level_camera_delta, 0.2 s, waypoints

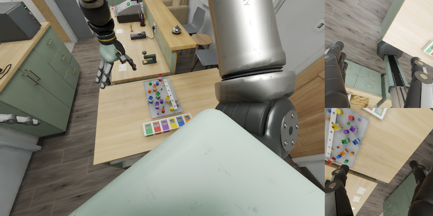R -188 337 404, 0 100 0, -70 0 -71, 124, tips 0 -72 145, 23 103 129, 0 70 147, -23 102 129. L -480 325 108, 0 100 0, 79 0 62, 126, tips 0 76 145, 23 -74 147, 0 -74 147, -23 -74 147. Base. Head -38 57. Camera 1578, 0 84 54, 100 0 0

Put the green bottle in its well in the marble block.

R517525515499464501481t500511500i500500500m500489500r500499500 L500500500500500500500 B500500500
